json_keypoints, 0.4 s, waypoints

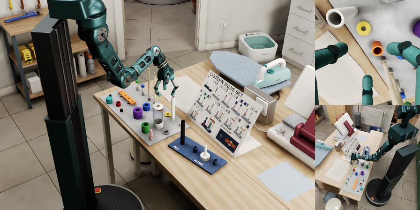R 345 339 161, 0 -1 -100, -96 29 -1, 67, tips 0 -42 152, 36 21 152, -36 21 152. Base. Camera 620 -1556 1431, -14 80 -58, 99 16 -1
{"arm": {"points": [344.3, 339.8, 280.9, 386.7, 326.0, 161.3, 303.0, 351.0, 160.6], "thumb": [0.0, -42.2, 151.9], "index": [36.2, 20.9, 152.4], "middle": [-36.4, 21.0, 152.4]}, "base": [0.0, 0.0, 0.000]}

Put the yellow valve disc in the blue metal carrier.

{"arm": {"points": [351.2, 331.8, 177.8, 393.3, 320.7, 57.8, 309.2, 344.4, 57.9], "thumb": [0.0, -41.6, 152.1], "index": [36.0, 20.4, 152.5], "middle": [-35.9, 20.5, 152.4]}}
